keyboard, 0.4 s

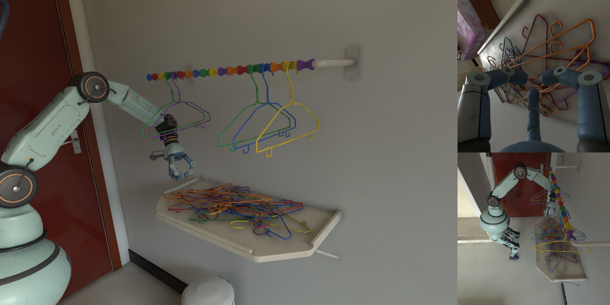R -217 390 1061, 27 79 -54, 22 50 84, 22, tips 0 -19 133, 17 9 133, -17 9 132. Base. Camera 490, -2 27 96, 100 7 0

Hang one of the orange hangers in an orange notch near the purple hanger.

> d39 f32 w25 e4 j9
